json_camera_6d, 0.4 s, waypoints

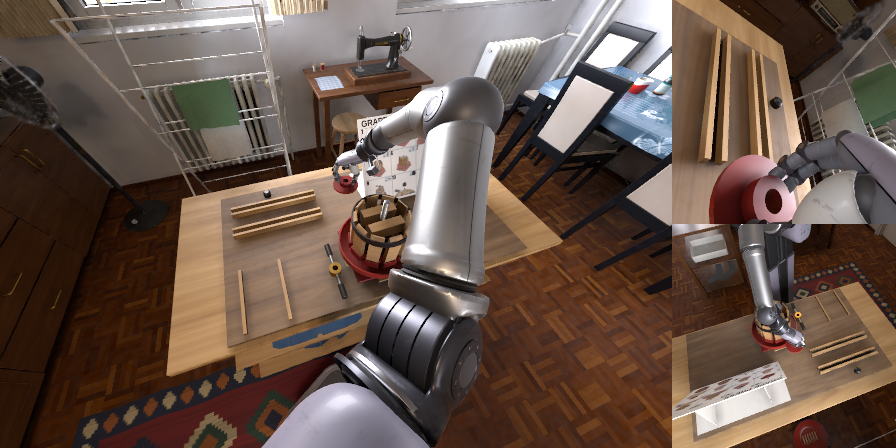R 31 -136 740, 0 61 79, -92 -31 24, 31, tips 13 17 104, 20 61 105, 5 61 105, -9 35 48. Base. Head -46 53. Camera 684, 0 -60 -80
{"arm": {"position": [0.031, -0.136, 0.740], "rotation": [-0.391, 0.731, -0.559, -0.920, -0.310, 0.238], "gripper": 0.031, "thumb": [0.013, 0.017, 0.104], "index": [0.020, 0.061, 0.105], "middle": [0.005, 0.061, 0.105], "ring": [-0.009, 0.035, 0.048]}, "base": [0.000, 0.000, 0.000], "head": [-0.798, 0.925]}

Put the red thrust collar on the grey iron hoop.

{"arm": {"position": [0.082, -0.125, 0.620], "rotation": [0.105, 0.782, -0.614, -0.994, 0.092, -0.053], "gripper": 0.016, "thumb": [0.014, 0.033, 0.100], "index": [0.019, 0.053, 0.103], "middle": [0.005, 0.054, 0.103], "ring": [-0.009, 0.035, 0.048]}, "base": [0.000, 0.000, 0.000], "head": [-0.798, 0.925]}
